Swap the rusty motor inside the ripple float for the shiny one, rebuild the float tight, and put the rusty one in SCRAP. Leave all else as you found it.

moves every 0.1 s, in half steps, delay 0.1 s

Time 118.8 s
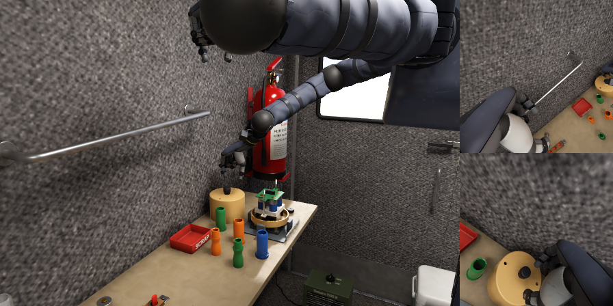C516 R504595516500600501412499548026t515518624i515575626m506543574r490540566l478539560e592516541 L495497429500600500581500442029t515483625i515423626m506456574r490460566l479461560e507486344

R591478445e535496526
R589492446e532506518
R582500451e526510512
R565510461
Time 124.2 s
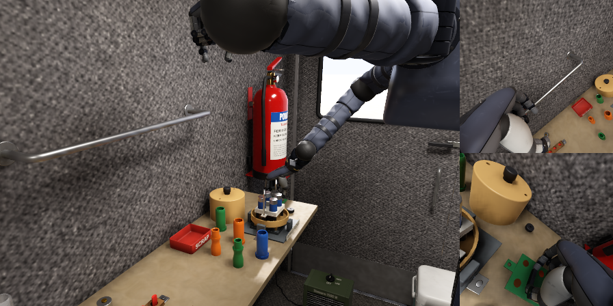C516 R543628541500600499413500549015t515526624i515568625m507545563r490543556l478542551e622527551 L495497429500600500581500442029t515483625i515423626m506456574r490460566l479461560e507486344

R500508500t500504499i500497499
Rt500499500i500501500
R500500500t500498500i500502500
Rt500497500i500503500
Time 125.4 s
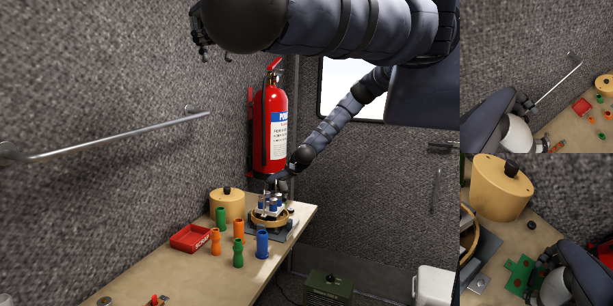C516 R543631541500600499413500549026t515518624i515576625m506543573r490541563l479539557e622529550 L495497429500600500581500442029t515483625i515423626m506456574r490460566l479461560e507486344

Rm500500501r500500502l500500502
R500498500r500500502
Rr500499501
Rr500499501l500501501
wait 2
R500488500
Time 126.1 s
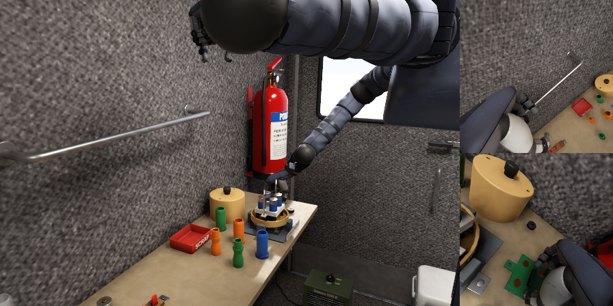C516 R543630541500600499413500549026t515518624i515576625m506543574r490540566l478539560e622529550 L495497429500600500581500442029t515483625i515423626m506456574r490460566l479461560e507486344

R500478500
R500472500
R500466500
R500448500e507464519
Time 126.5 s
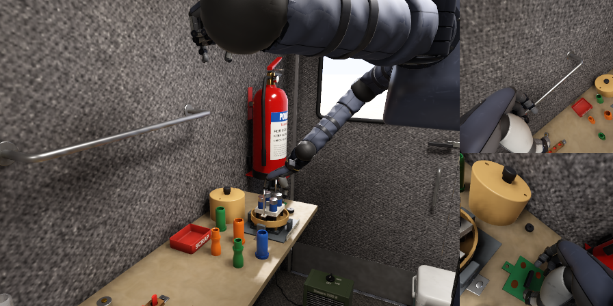C516 R543627541500600499413500549026t515518624i515576625m506543574r490540566l478539560e623527552 L495497429500600500581500442029t515483625i515423626m506456574r490460566l479461560e507486344

R501432497e508454523
R497418486e508450523
R495410474t500499500e505454519
R489410459e497458514
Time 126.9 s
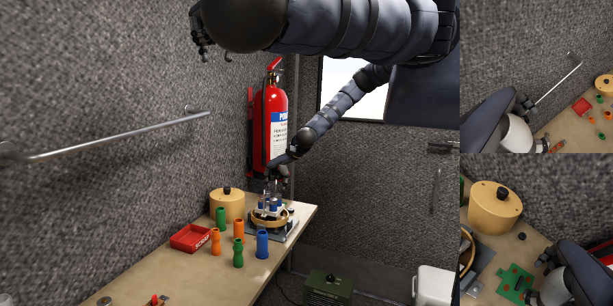C516 R543613540499600499413500549026t515518624i515576625m506543574r490540566l478539560e625518556 L495497429500600500581500442029t515483625i515423626m506456574r490460566l479461560e507486344

R486416445
R482428434502498499500
R481442424
R479460414e445502484
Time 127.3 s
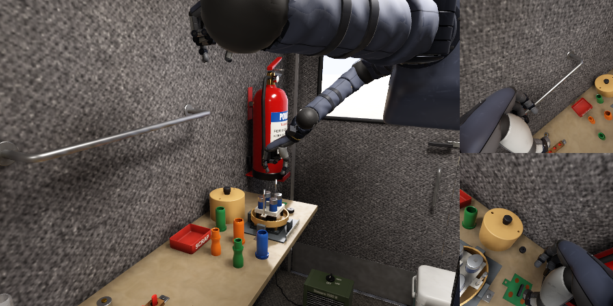C516 R540595529499600499413500549027t515517624i515576625m506543574r490540566l478539560e623511558 L495497429500600500581500442029t515483625i515423626m506456574r490460566l479461560e507486344

R477478408e433510475
R476492406e431518468
R479500414e436524464
R485508435
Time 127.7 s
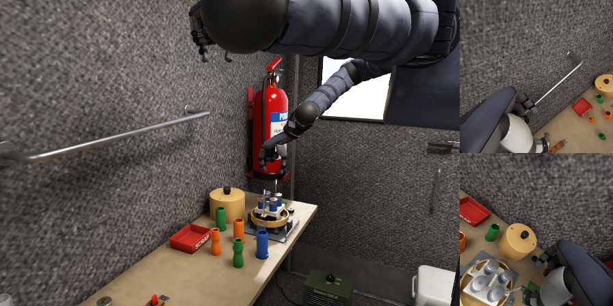C516 R535589509500600500413500548027t515517624i515576625m506543574r490540566l478539560e610513553 L495497429500600500581500442029t515483625i515423626m506456574r490460566l479461560e507486344

R489512459
R495508481
hold
hold
